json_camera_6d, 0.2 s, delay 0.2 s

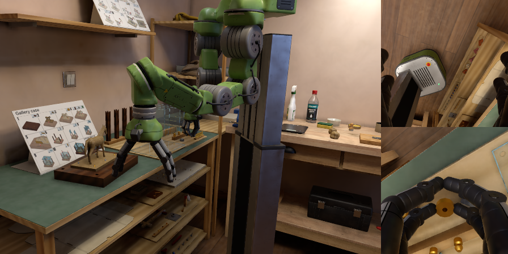R 3 44 1899, -5 97 23, -85 8 -52, 0, tips 19 -7 146, 18 6 146, -18 18 147, -18 -17 147. L -122 120 821, -4 97 23, -99 -7 14, 126, tips 18 74 147, 18 -74 147, -18 -74 147, -18 74 147. Base. Camera 1356, 4 -97 -23
{"right": {"position": [0.003, 0.044, 1.899], "rotation": [0.520, 0.222, -0.824, -0.853, 0.084, -0.516], "gripper": 0.000, "thumb": [0.019, -0.007, 0.146], "index": [0.018, 0.006, 0.146], "middle": [-0.018, 0.018, 0.147], "ring": [-0.018, -0.017, 0.147]}, "left": {"position": [-0.122, 0.120, 0.821], "rotation": [-0.153, 0.223, -0.963, -0.988, -0.071, 0.141], "gripper": 0.126, "thumb": [0.018, 0.074, 0.147], "index": [0.018, -0.074, 0.147], "middle": [-0.018, -0.074, 0.147], "ring": [-0.018, 0.074, 0.147]}, "base": [0.000, 0.000, 0.000]}

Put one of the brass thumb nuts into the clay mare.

{"right": {"position": [-0.073, 0.000, 1.855], "rotation": [0.541, 0.218, -0.812, -0.840, 0.089, -0.535], "gripper": 0.000, "thumb": [0.019, -0.005, 0.145], "index": [0.018, 0.003, 0.145], "middle": [-0.018, 0.012, 0.145], "ring": [-0.018, -0.011, 0.145]}, "left": {"position": [-0.123, 0.121, 0.821], "rotation": [-0.153, 0.223, -0.963, -0.987, -0.072, 0.140], "gripper": 0.126, "thumb": [0.018, 0.074, 0.147], "index": [0.018, -0.074, 0.147], "middle": [-0.018, -0.074, 0.147], "ring": [-0.018, 0.074, 0.147]}, "base": [0.000, 0.000, 0.000]}
